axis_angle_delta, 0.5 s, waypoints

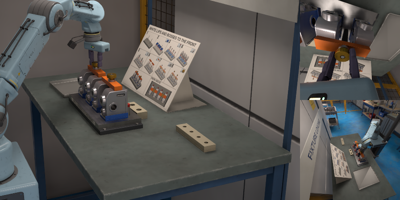R 537 438 183, 0 0 -100, -44 90 0, 33. Base. Camera -63 -1403 707, 40 86 -33, 91 -42 0

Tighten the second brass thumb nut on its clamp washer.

position: 2.0 0.0 0.0; rotation: 0.00 0.00 -1.00 64.8; gripper: 0.1
base: 0.0 0.1 0.0
